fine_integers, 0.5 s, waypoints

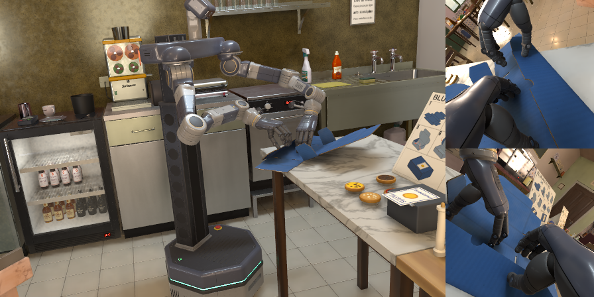R 475 -76 874, 41 -1 -91, 91 -2 41, 37, tips 15 21 124, 21 72 126, 4 73 125, -12 73 121, -28 75 109. L 523 27 836, 2 -2 -100, 3 100 -2, 88, tips 15 5 125, 21 -98 125, 4 -99 125, -12 -99 122, -28 -98 106. Base. Camera 1131 -1536 1335, -53 80 -28, 85 53 -8
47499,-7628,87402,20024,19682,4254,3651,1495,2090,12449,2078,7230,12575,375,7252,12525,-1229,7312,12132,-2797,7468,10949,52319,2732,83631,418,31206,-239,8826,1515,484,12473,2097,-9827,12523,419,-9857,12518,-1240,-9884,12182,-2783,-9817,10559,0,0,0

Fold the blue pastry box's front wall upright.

48066,-7702,86842,20015,19531,4318,2145,1989,3196,12307,2075,7232,12573,378,7254,12521,-1226,7314,12129,-2792,7482,10949,52075,2842,82473,572,31339,32,9242,1614,583,12374,2093,-9846,12519,574,-10382,12605,-1235,-9902,12179,-2829,-9926,10548,-2,1,0
